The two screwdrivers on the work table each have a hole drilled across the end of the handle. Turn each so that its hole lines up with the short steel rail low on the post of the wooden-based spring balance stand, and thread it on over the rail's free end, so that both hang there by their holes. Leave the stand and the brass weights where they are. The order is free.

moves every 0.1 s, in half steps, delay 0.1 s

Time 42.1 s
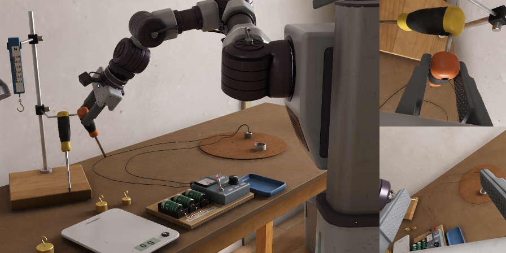C516 R590532622431535564573535559104e694526580 L426598602435572523471448581032e529529604

L490496497528486515500
L490496497528486515500
L487496498529488514500
L487496498531486515500
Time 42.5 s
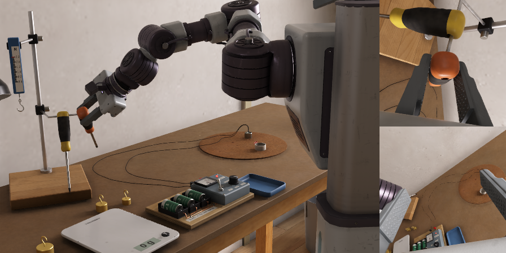C516 R590532622431534564573535559104e694526580 L425597603425559530471431566032e533538605

L488496496531486515500
L488498496529488514500
L486496495531488512500e528578498
L486496495531488512500e531580495
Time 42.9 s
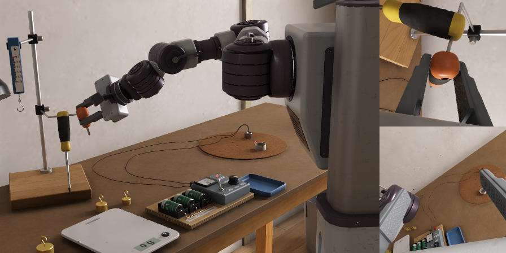C516 R590532622431534564573535559104e694526580 L424595603418545535474416548032e539551605

L488496496531488512500
L489496495531488512500
L487496493533488512500
L489496495533488512500
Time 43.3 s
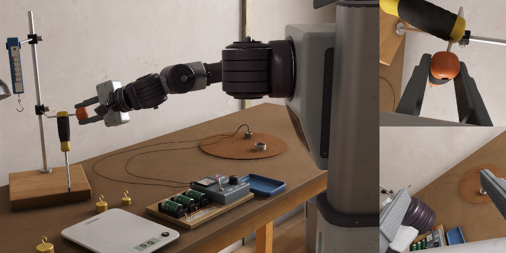C516 R590532622431534564573535559104e694526580 L423594604412531537478406527032e546568602

L490496493533488512500
L489496492533488512500
L489494492533488512500
L489496492530488509500
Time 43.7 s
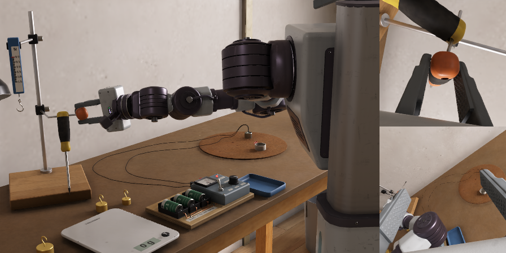C516 R590532622431534564573535559104e694526580 L422593604408516536485401505032e550584597

L490500493508496503500
L490506493485502494500e488468516
L492510494471506489500e482440529
L492510494467508488500
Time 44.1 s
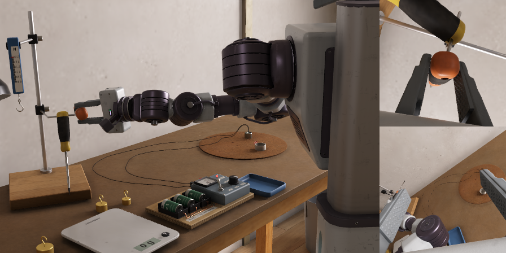C516 R590532622431534564573535559104e694526580 L422593603408518536484402509032e549581598

L492512494464510489500
L493510493465510487500
L493510493465510487500
L493510493465510487500
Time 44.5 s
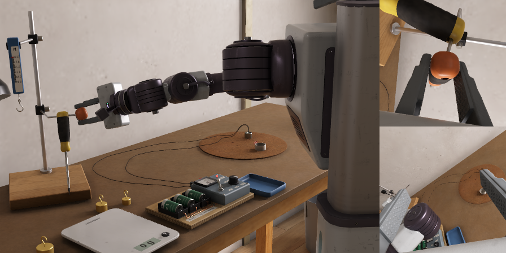C516 R590532622431534564573535559104e694526580 L422595603413533536479408534032e545566603

L495510494465510487500
L496510492464508489500
L496508492464510489500
L496508492464510489500e468430504
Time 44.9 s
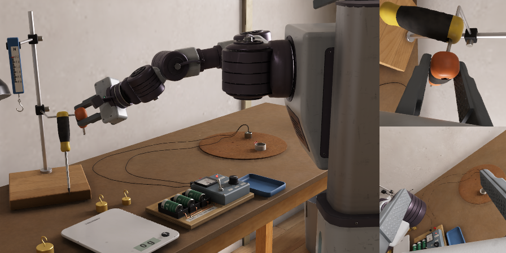C516 R590532622431534564573535559104e694526580 L423596602418547532476421557032e539551605

L496508492465510487500
L499508492465510487500
L499506492464510489500
L497506490464510489500
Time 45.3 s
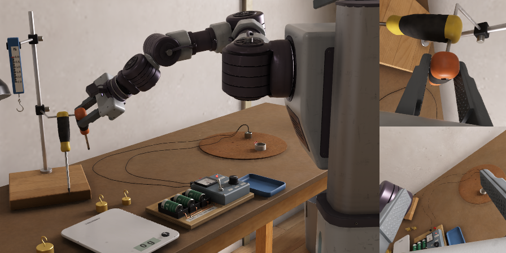C516 R590532622431534564573535559104e694526580 L423597601424560524476439575032e535540605

L497504490464510489500
L497504490464510492500
L497504490464510492500
L500502490464508492500
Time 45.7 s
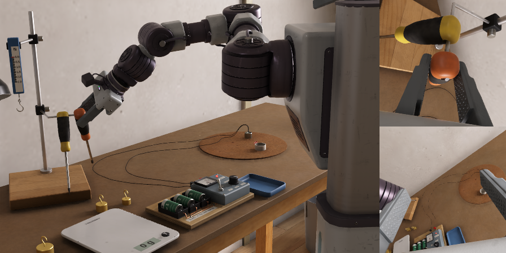C516 R590532622431534564573535559104e694526580 L423598600429569513478461589032e533537605

L501502491463508490500
L503500490464508492500
L501500491464508492500
L500498490467508491500e494500501
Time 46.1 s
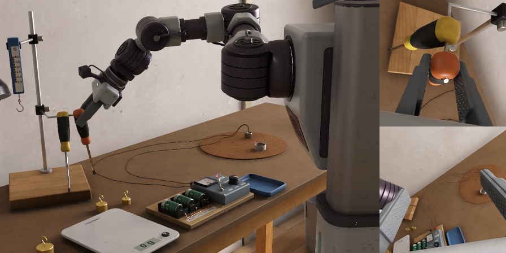C516 R590532622431535564573535559104e694526580 L423599598433574498481485597032e532537605

L500500493477504494500e497498500
L501498496
hold
hold
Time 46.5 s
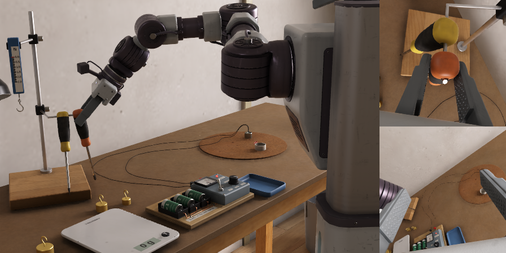C516 R590532622431535564573535559104e694526580 L423599598435576492483496598032e531537605

L500498497499502504500
L498498496497502508500
L497498498496500512500
L497498498495500514500
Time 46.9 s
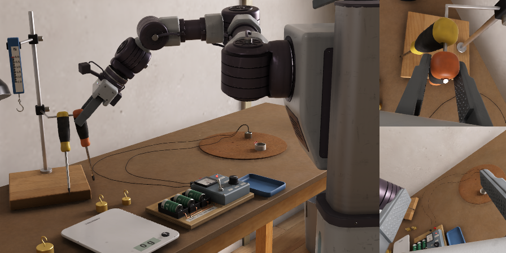C516 R590532622431535564573535559104e694526580 L423599598432572491484497599032e533540605

L497498498495500514500
L496498495496500512500
hold
hold
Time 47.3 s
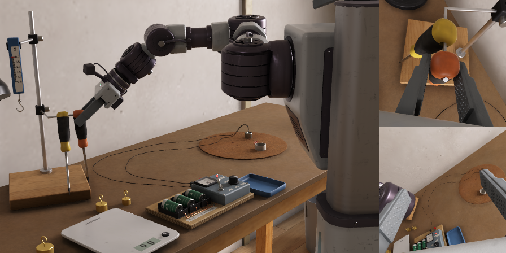C516 R590532622431535564573535559104e694526580 L423599598427567490484498599032e536544606

hold
L497498498499500502520
hold
hold
hold
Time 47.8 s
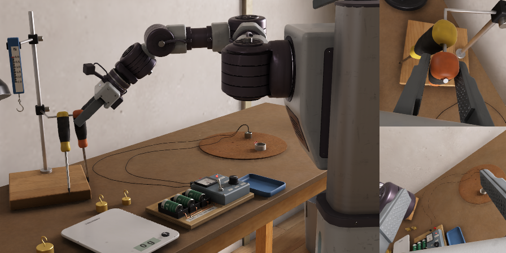C516 R590532622431534564573535559104e694526580 L422599597427567490484498599042e536544606

hold
hold
hold
hold
L500498497e502512501
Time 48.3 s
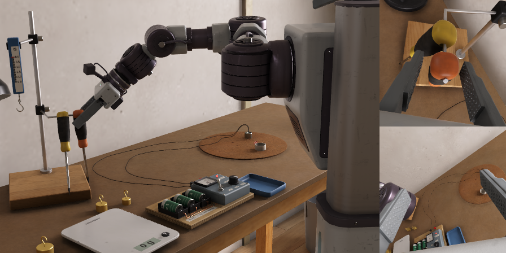C516 R590532622431534564573535559104e694526580 L422599598426567489484498599052e536545606

Re498504503 Le499540502
Le493562503
Le488576499
Le485574497
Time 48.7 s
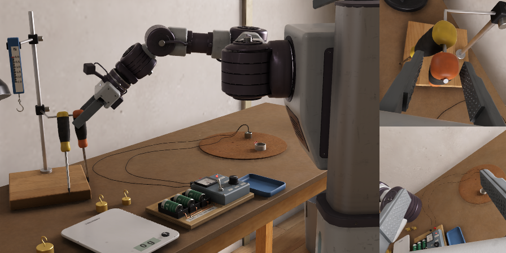C516 R590532622431535564573535559104e694526581 L422599598426567489484498599052e536555606

Le482570494
Le480564493
L512492501e495544494
L529484504
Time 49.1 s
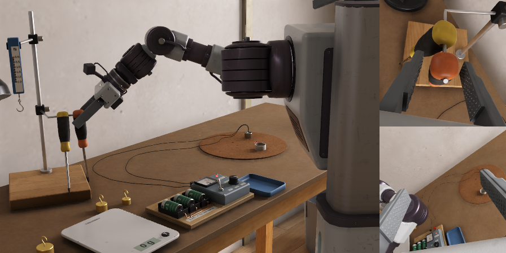C516 R590532622431535564573535559104e694526580 L423598598426567489484498599052e533567605

L556470508
L577460506
L590456495
L590458481
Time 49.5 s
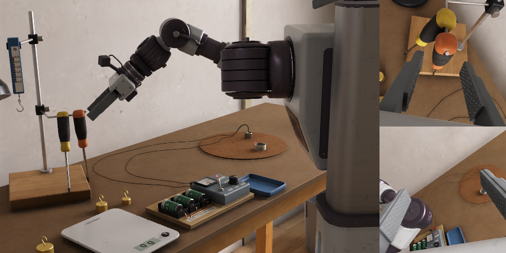C516 R590532622431535564573535559104e694526580 L437592599426567490484498599052e545564603

L573464474
L555474475e541506488
L530484482e515516493
hold
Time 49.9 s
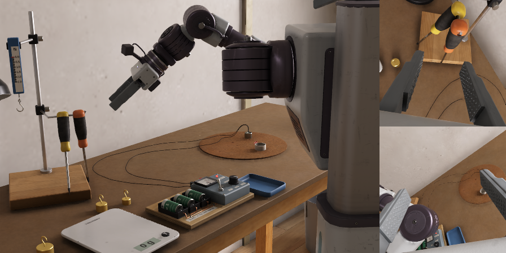C516 R590532622431534564573535559104e694526581 L449586595426567490485498599052e554564601

hold
hold
hold
hold
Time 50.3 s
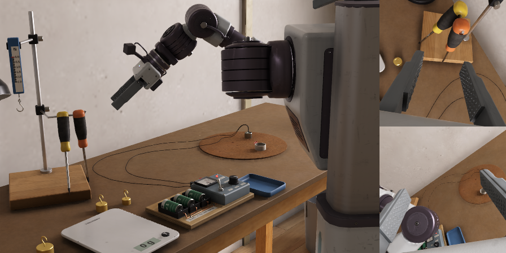C516 R590532622431534564573535559104e694526580 L449586595426567489484498599052e554564601

hold
hold
hold
hold
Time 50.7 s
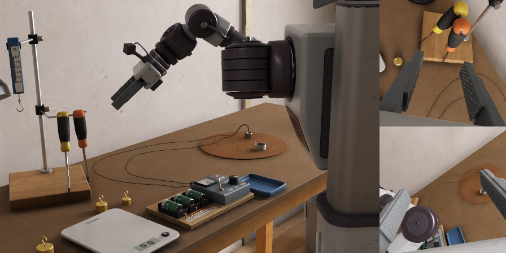C516 R590532622431534564573535559104e694526580 L449586595426567489484498599052e554564601

hold
hold
hold
hold
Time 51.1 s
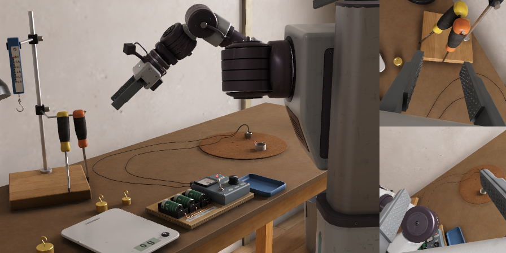C516 R590532622431534564573535559104e694526580 L449586595426567489484498599052e554564601

done
